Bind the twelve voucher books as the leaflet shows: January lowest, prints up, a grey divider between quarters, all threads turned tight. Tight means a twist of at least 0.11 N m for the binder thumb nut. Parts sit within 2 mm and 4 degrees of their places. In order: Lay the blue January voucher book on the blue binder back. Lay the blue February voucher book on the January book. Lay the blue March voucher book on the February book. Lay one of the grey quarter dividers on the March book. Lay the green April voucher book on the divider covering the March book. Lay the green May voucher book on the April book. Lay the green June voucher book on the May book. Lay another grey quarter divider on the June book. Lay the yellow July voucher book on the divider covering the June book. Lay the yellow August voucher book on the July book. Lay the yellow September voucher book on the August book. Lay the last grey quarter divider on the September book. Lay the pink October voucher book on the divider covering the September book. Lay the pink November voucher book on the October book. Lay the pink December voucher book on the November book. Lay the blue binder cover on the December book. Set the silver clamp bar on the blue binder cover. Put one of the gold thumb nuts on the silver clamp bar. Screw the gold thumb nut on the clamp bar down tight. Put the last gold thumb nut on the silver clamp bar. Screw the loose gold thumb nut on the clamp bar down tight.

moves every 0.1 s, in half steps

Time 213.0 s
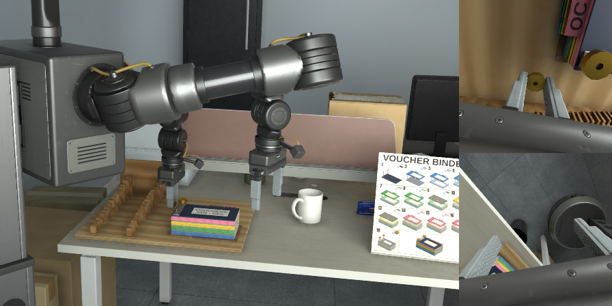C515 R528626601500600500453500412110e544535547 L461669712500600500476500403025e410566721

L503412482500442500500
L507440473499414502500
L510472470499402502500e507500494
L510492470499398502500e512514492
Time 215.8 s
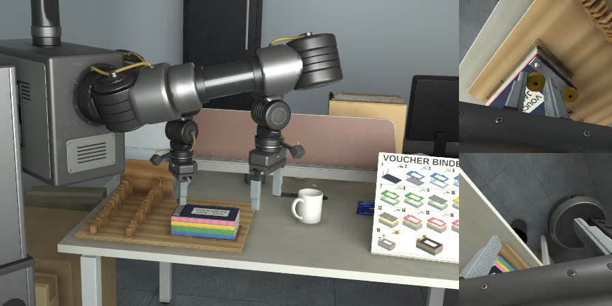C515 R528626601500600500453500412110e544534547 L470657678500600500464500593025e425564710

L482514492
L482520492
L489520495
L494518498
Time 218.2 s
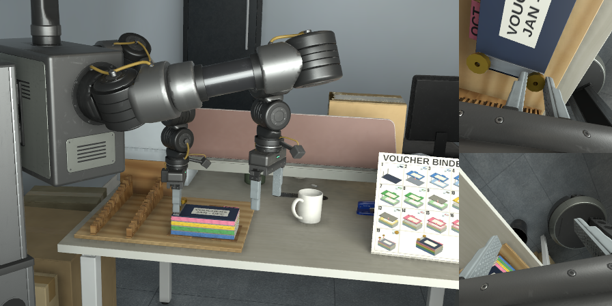C515 R528626600500600500453500412110e544533547 L468662677500600500488500401025e430552705

L498504499498618499500e496506505
L498504499498618499500
L498504499500618500500e500504500
L498504499500616500500e500504500
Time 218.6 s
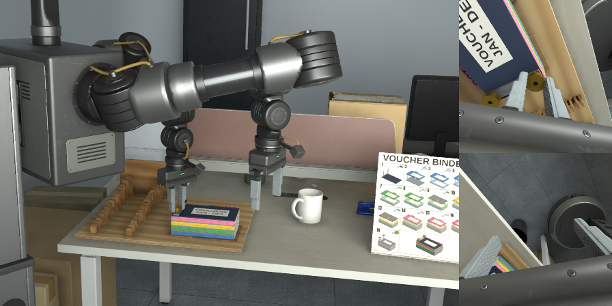C515 R528626600500600500453500412110e544533547 L467662677500600500419500442025e430551705

L498504499499616502500e498508504
L498504499499616502500
L498504499500616500500
L500504500500618500500
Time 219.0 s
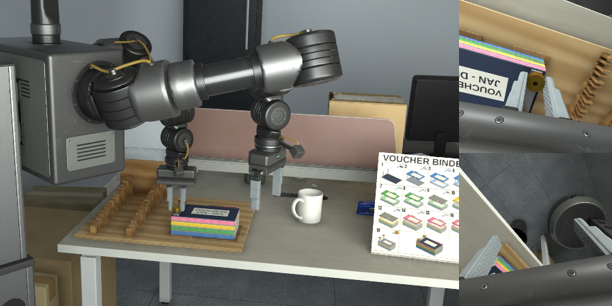C515 R528626601500600500453500412110e544533547 L467662677500600500400500508025e431550704

L500504500500610500500
L500504500500572500500
hold
L500504500500506500500
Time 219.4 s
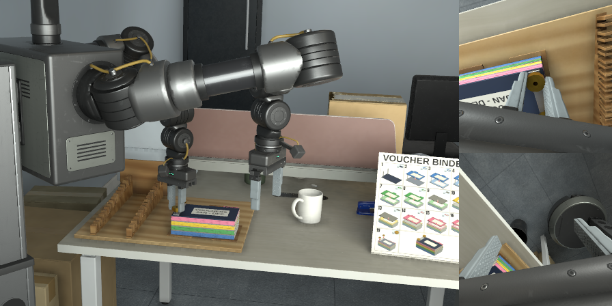C515 R528626601500600500453500412110e544533547 L467662677500600500417500556025e433547702

hold
hold
L500500500
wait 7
L500502500500500500511
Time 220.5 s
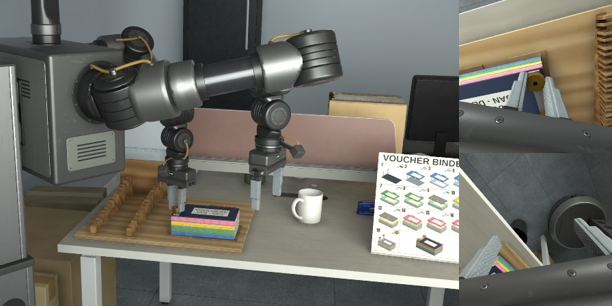C515 R528626601500600500453500412110e544533547 L467662677500600500418500557025e433547702

L500504500500498500500
L500504500500488500500
L500500500500474500500
L498500499500438500500
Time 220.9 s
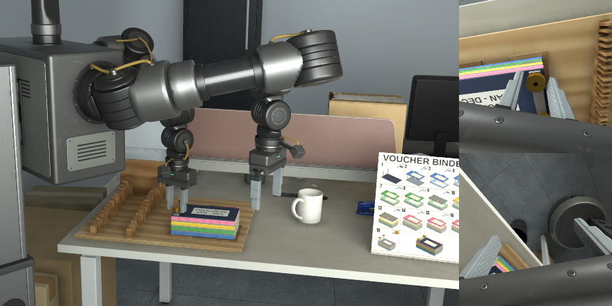C515 R528626601500600500453500412110e544533547 L468662677500600500411500546036e433548702

L498500499500404500500
L497500501500386500500
L499500502500382500500
L500500500500382500500
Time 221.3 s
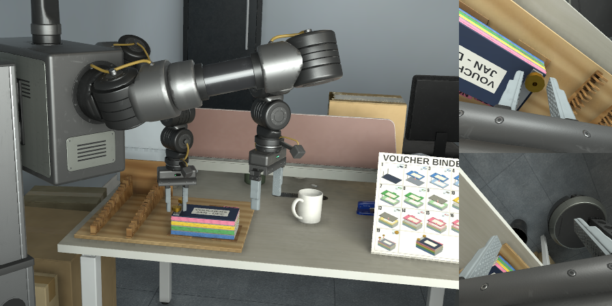C515 R528626601500600500453500412110e544533547 L467662677500600500405500469036e430553706

L500500500500382500500
L500500500500382500500
L500502500500382500500e490522509
L500500500500380500500
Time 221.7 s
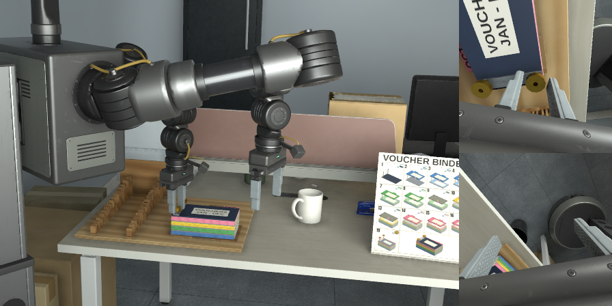C515 R528626601500600500453500412110e544533547 L467663677500600500459500409036e427559708

L498500499500382500500
L500500500500382500500
L500500500499380502500
L500500500499382502500
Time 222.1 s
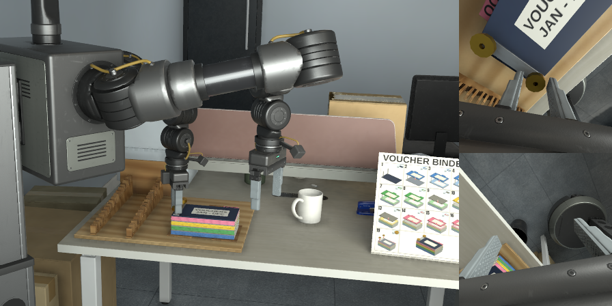C515 R528626601500600500453500412110e544533547 L467662677500600499540499408036e425565710

L500500500502380501500
L500500500502380501500e492518503
L500500500500382500500e500502500
L498500499500382500500e500500500
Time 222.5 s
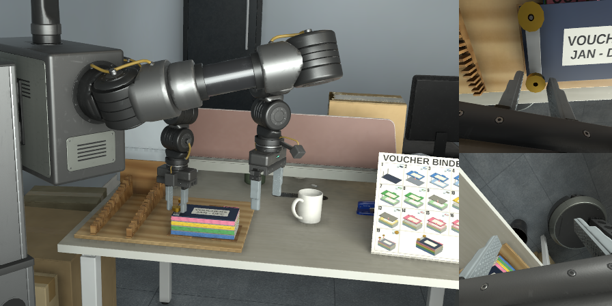C515 R528626601500600500453500412110e544533547 L467662677500600500595500468036e424569711

L499500497500382500500e503494499
L501500498500382500500
L500500500500382500500e503496499
L499500502499380502500
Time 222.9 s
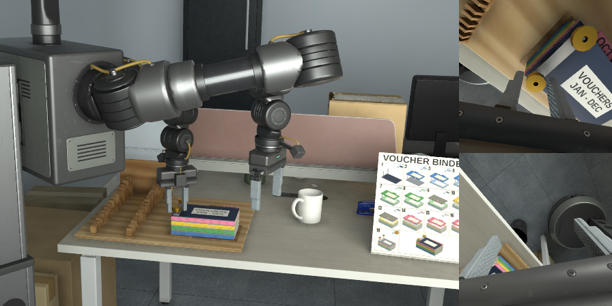C515 R528626601500600500453500412110e544533547 L467663677500600500588500548036e424569711

L498500499499382502500e500496500
L500500500500382500500e500498500
L500500500502382501500e506492496
L500500500500382500500e503496499
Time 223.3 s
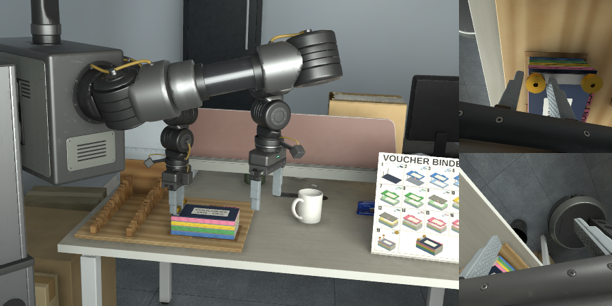C515 R528626601500600500453500412110e544533547 L467663677500600500523500597036e424568710

L500498500500390500483
L500498500500428500500
L500500500500472500500
L498500499500506500500
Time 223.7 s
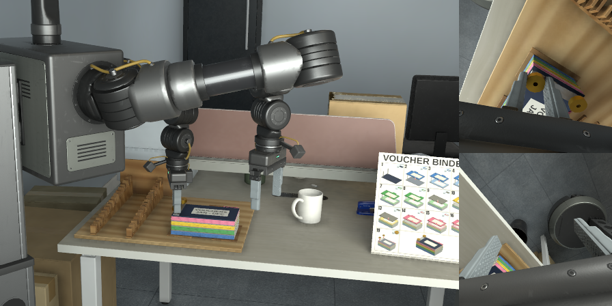C515 R528626601500600500453500412110e544533547 L467662677500600500482500598025e424569711

L498500499500526500500
L498500499500562500500
L498500499500596500490
L498500499500614500500e511474494
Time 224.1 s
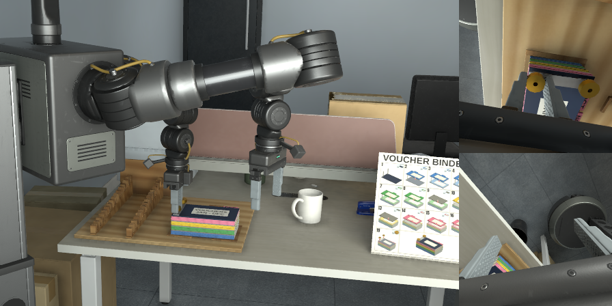C515 R528626601500600500453500412110e544533547 L467662677500600500530500595025e424567710

L498500499500618500500
L498500499500620500500
L498500499500620500500e512470492
L498500499500620500500
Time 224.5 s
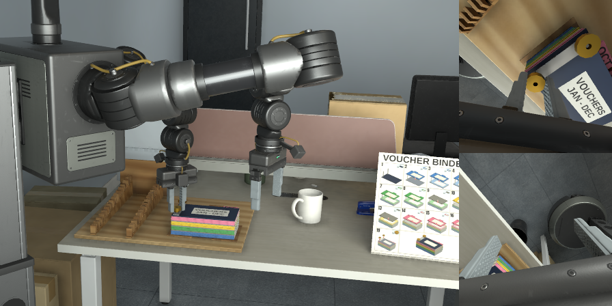C515 R528626601500600500453500412110e544533547 L467662677500600500591500541025e426562709

L498500499500618500500
L498500499500618500500e514470488
L498500499500618500500
L498500499500620500500
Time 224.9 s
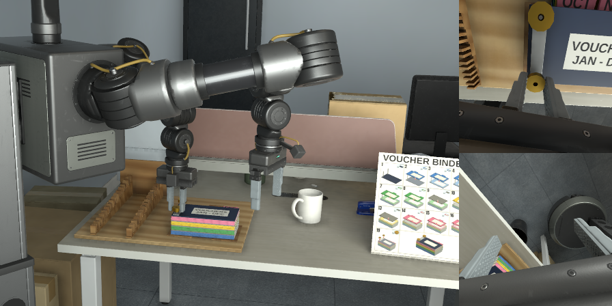C515 R528626601500600500453500412110e544533547 L467663677500600500592500461025e429555707

L498500499500620500500
L498500499500620500500e508484490
L498500499500620500500e500500500
L498500499500620500500
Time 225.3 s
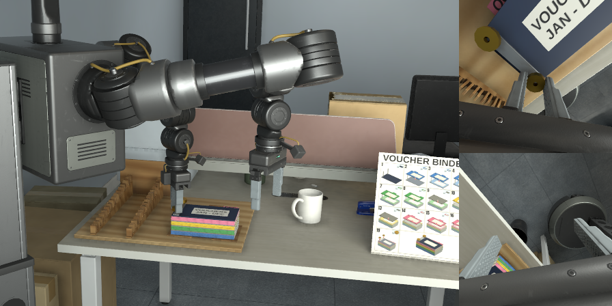C515 R528626601500600500453500412110e544533547 L467663677500600500533500406025e430552705

L498500499500618500500e501502498
L498500499500620500500e500500500
L498500499500618500500e496510505
L498500499500618500500
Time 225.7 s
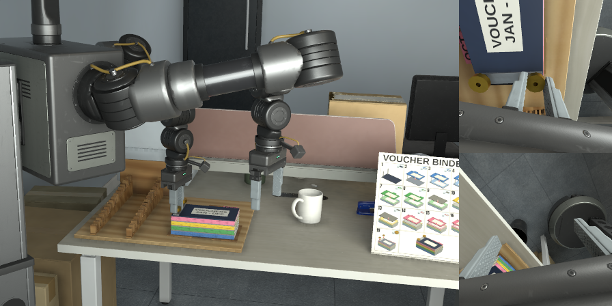C515 R528626601500600500453500412110e544533547 L467663677500600500461500408025e430553705

L498500499500618500500e499498502
L498500499500620500500e501502498
L498500499500618500500e496506505
L498500499500618500500
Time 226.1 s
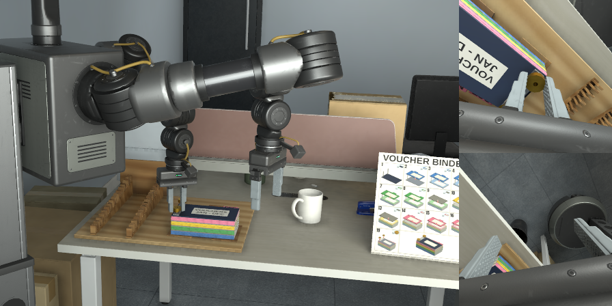C515 R528626601500600500453500412110e544533547 L467663677500600500403500476025e430553705

L498500499500620500500
L500500500500618500500
L500500500500610500500
L500500500500574500500
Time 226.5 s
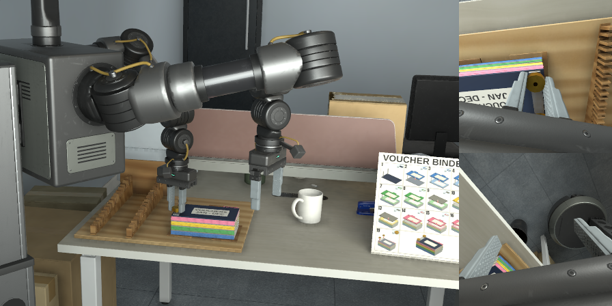C515 R528626601500600500453500412110e544533547 L467663677500600500414500552025e432549703

hold
hold
hold
L498500499500500500511
L498500499500498500500
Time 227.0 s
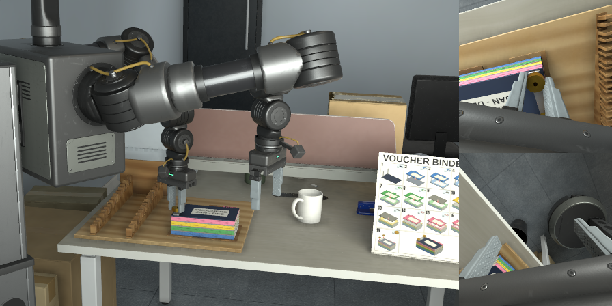C515 R528626601500600500453500412110e544533547 L467663677500600500418500557025e433548702

L500500500500492500500
L500500500500478500500
L500500500500446500500
L500500500500412500500
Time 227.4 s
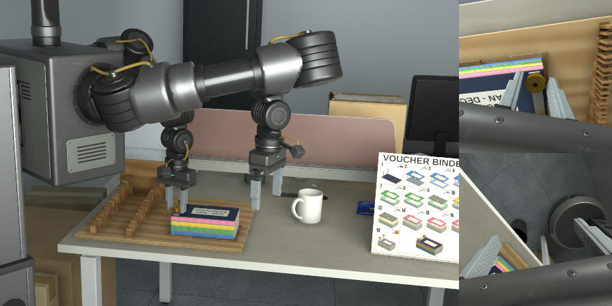C515 R528626601500600500453500412110e544533547 L467663677500600500409500541036e432549703

L500500500500394500500
L499500502500392500500
L500500500500390500500e490522513
L500500500500390500500
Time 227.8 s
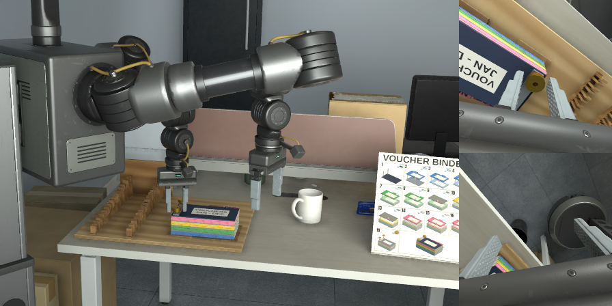C515 R528626601500600500453500412110e544533547 L467663677500600500403500477036e429554706

L500500500500390500500
L498502499500390500500
L500500500500388500500
L500500500500390500500
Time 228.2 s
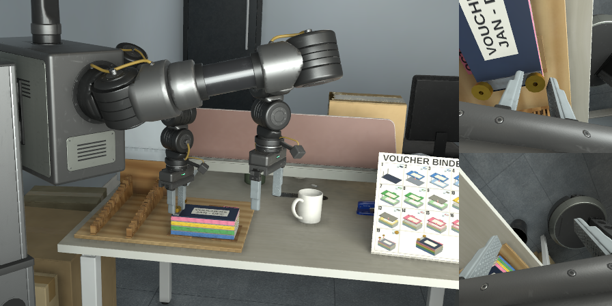C515 R528626601500600500453500412110e544533547 L467663677500600500455500411036e427560709

L500500500500390500500
L498500499500390500500e491520507
L498498499500390500500
L500500500502390501500
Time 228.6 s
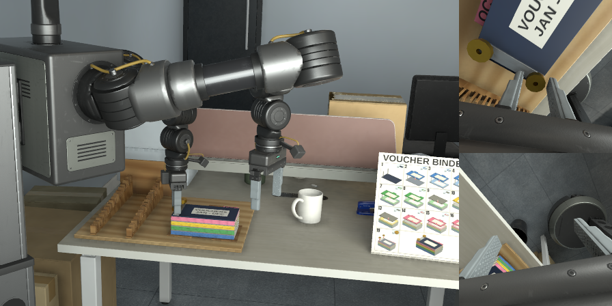C515 R528626601500600500453500412110e544533547 L467663677500600500530499405036e425565710

L500500500501390503500
L500500500499390502500
L500500500500390500500e494504504
L500500500500388500500
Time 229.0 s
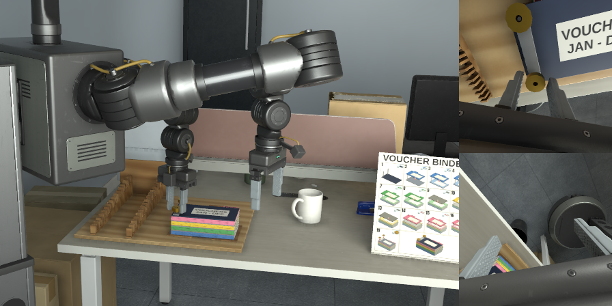C515 R528626601500600500453500412110e544533547 L467663677500600499588500453036e424569711

L500498500500390500500e503494499
L498500499500390500500e503496499
L498500499502392501500e503500497
L500500500500390500500e503496499
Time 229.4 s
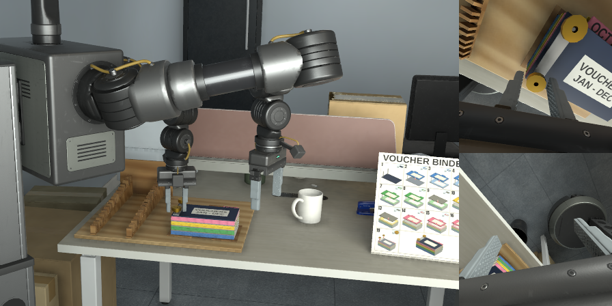C515 R528626601500600500453500412110e544533547 L467663677500600500596500528036e424569711

L500498500500390500500
L500500500500396500483e503494499
L500500500500432500500
hold
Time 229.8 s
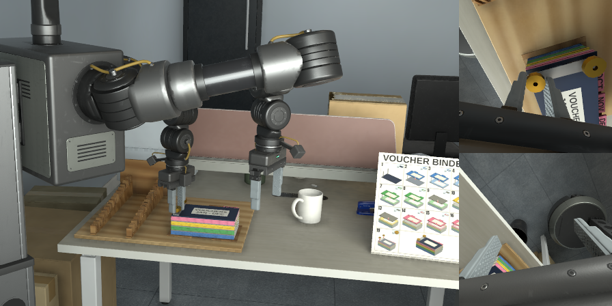C515 R528626601500600500453500412110e544533547 L467663677500600500558500581026e424568710

L498498499500504500500
L498500499500522500500
L498500499500556500500e505480498
L498500499500588500490
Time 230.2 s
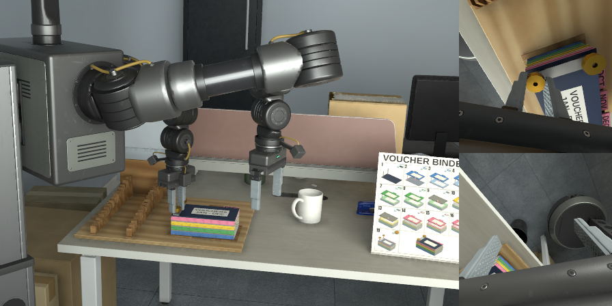C515 R528626601500600500453500412110e544533547 L467663677500600500570500571025e424566710

L498500499500606500500
L498500499500610500500
L498500499500612500500e515472489
L498500499500612500500
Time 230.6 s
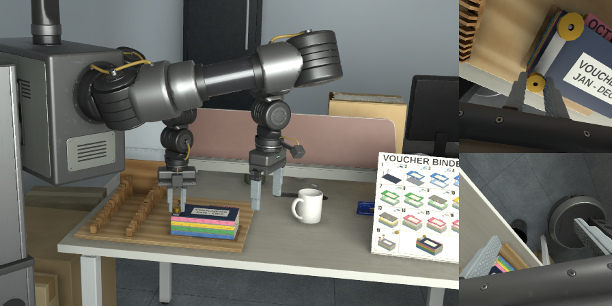C515 R528626601500600500453500412110e544533547 L467663677500600500600500503025e426561709

L498500499500610500500
L498500499500610500500
L498500499500610500500
L498500499500610500500e514468486
